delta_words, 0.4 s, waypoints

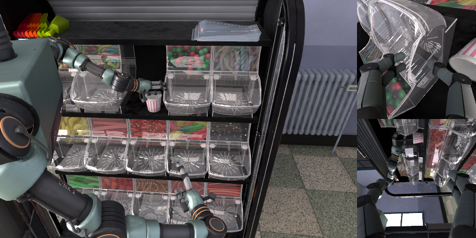R -9 699 649, -42 0 91, 0 100 0, 118, tips 0 -68 145, 12 67 147, -12 67 147. L -97 590 1156, 75 44 49, -64 65 41, 40, tips 0 29 145, 12 -29 146, -12 -28 147. Camera 767, -1 55 83, 100 2 0

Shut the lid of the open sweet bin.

R right 0 tipaway 0 close 1t500501500i500500500m500500500 L left 13 up 4 near 40 cw 1 tipright 1 open 31t500515500i500485500m500484500
